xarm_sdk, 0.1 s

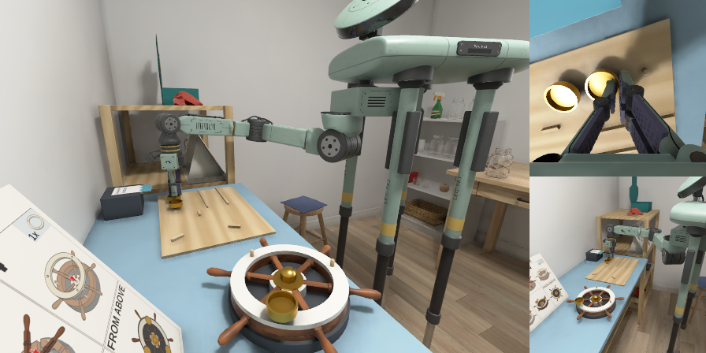R 795 -108 844, 0 0 -100, 0 -100 0, 4. Base. Camera 577 770 1144, -13 -95 -28, -99 13 0
arm.set_servo_cartesian([795.4, -107.6, 844.2, 180.0, -0.1, -0.1])
arm.set_gripper_position(26)
base.move(0.0, 0.0, 0.0)

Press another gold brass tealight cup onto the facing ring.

arm.set_servo_cartesian([794.4, -105.8, 869.9, 180.0, -0.2, -0.2])
arm.set_gripper_position(0)
base.move(-0.1, 0.0, 0.0)
